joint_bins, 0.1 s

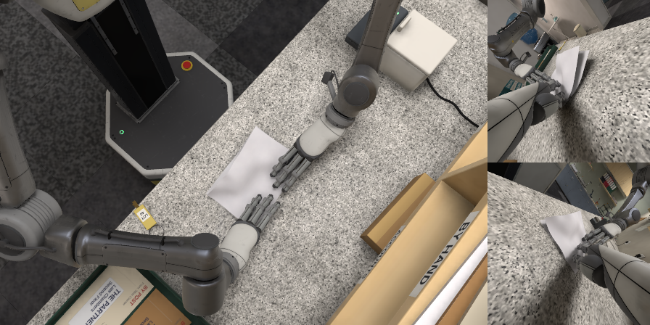R joints 29 40 -35 90 84 -69 -83, 605 -206 -9, 24 11 -96, -29 96 4, 40, tips 30 105 101, 29 155 104, 5 166 110, -19 156 105. L joints 69 40 -113 81 -19 16 61, 588 50 -8, 25 -9 -96, 22 97 -4, 40, tips 30 -104 101, 29 -155 104, 5 -166 110, -19 -156 105. Torso joints 850. Camera 623 -233 953, -15 17 -97, 75 66 -1

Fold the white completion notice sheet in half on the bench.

128 127 128 127 128 128 127 98 128 128 128 128 128 128 128 128 128 128 128 128 127 128 128 127 128 128 128 97 128 128 128 128 128 128 128 128 128 128 128 128 128
